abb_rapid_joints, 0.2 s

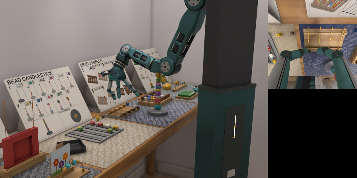R joints -22 18 90 36 -94 121, 436 209 102, -6 -4 -100, -1 -100 4, 92, tips 0 -24 152, 21 12 152, -100 58 134. Torso joints 769. Base. Camera -1124 1095 560, 82 -52 -23, -53 -85 1
MoveAbsJ [-21.8,17.9,90.1,35.6,-93.6,120.9], vmax, fine, tool0;
g_MoveTo 91.7;
Set_thumb [0.0,-23.6,152.2];
Set_index [20.6,11.9,152.2];
Set_middle [-99.7,57.5,133.7];
Set_torso [769.2];
Set_base [0.0,0.0,0.0];

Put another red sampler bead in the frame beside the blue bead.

MoveAbsJ [-29.3,15.7,92.7,33.7,-89.7,127.0], vmax, fine, tool0;
g_MoveTo 92.0;
Set_thumb [0.0,-24.3,152.1];
Set_index [20.7,11.8,152.2];
Set_middle [-99.8,57.8,133.5];
Set_base [-0.1,0.0,0.0];
